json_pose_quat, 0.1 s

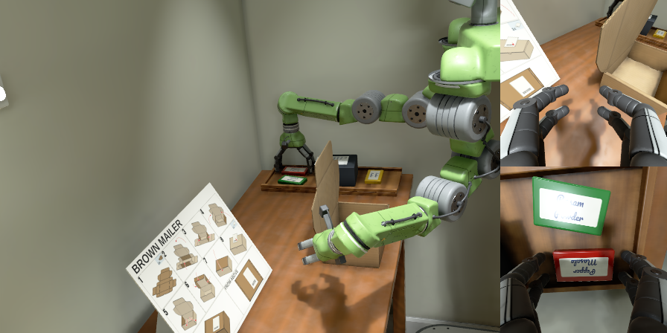R 666 -323 811, -1 0 -100, 100 -3 -1, 113, tips 18 -64 146, 18 64 147, -18 64 147, -18 -64 147. L 400 361 894, 52 -63 -57, -77 -64 0, 45, tips 19 31 146, 18 -31 146, -18 -31 146, -18 31 147. Base. Camera 57 1533 1638, 36 -85 -38, -93 -35 -12
{"right": {"position": [0.666, -0.323, 0.811], "rotation": [0.002, -0.717, -0.698, 0.002], "gripper": 0.113, "thumb": [0.018, -0.064, 0.146], "index": [0.018, 0.064, 0.147], "middle": [-0.018, 0.064, 0.147], "ring": [-0.018, -0.064, 0.147]}, "left": {"position": [0.400, 0.361, 0.894], "rotation": [0.197, 0.804, -0.375, 0.417], "gripper": 0.045, "thumb": [0.019, 0.031, 0.146], "index": [0.018, -0.031, 0.146], "middle": [-0.018, -0.031, 0.146], "ring": [-0.018, 0.031, 0.147]}, "base": [0.000, 0.000, 0.000]}

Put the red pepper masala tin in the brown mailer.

{"right": {"position": [0.666, -0.323, 0.804], "rotation": [0.001, -0.716, -0.698, 0.001], "thumb": [0.018, -0.064, 0.147], "index": [0.018, 0.065, 0.147], "middle": [-0.018, 0.065, 0.147]}, "left": {"index": [0.018, -0.030, 0.147], "ring": [-0.018, 0.031, 0.146]}}
